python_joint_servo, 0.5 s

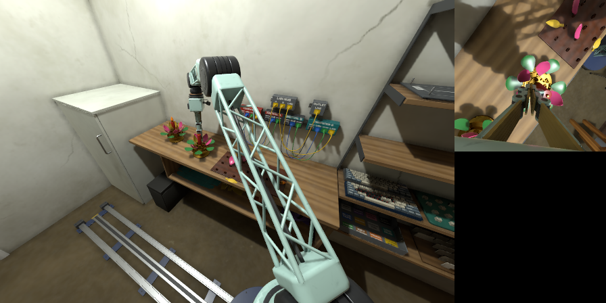R joints -2 57 50 3 82 110, 1010 47 146, -16 5 -99, -93 32 17, 2. Torso joints 18. Base. Head -20 37. Camera 62 181 682, 75 -27 -60, -34 -94 0
arm.servo_j([-0.028, 1.002, 0.874, 0.057, 1.424, 1.915])
arm.gripper.move(0.002)
torso.move(0.018)
base.move(0.000, 0.000, 0.000)
head.move(-0.344, 0.640)

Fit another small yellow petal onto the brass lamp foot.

arm.servo_j([-0.028, 1.005, 0.879, 0.058, 1.416, 1.914])
arm.gripper.move(0.017)
